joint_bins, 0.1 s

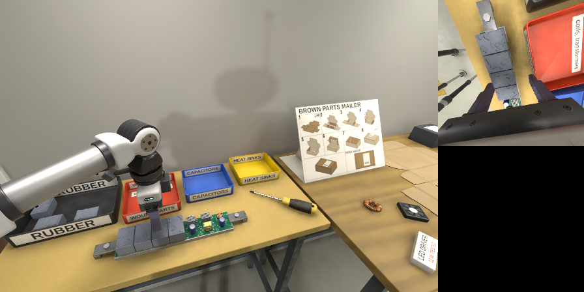R joints -74 108 76 120 67 93 37, 627 67 932, 0 0 -100, 100 7 0, 73. Torso joints 523. Base. Camera 258 -19 1339, 84 -18 -51, -21 -98 0

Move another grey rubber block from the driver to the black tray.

132 128 130 133 129 125 121 170 128 128 128 128
